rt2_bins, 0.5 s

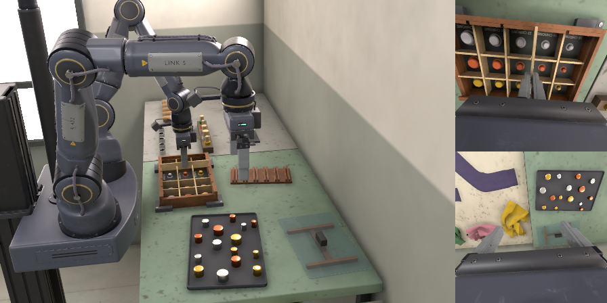R 427 -369 364, 0 0 -100, 0 100 0, 110. L 327 234 74, 0 0 -100, 0 100 0, 3. Base. Camera 291 -1314 840, 11 90 -43, 99 -13 -3

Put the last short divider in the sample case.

0 128 128 128 128 128 128 0 128 128 120 128 128 128 255 128 128 128
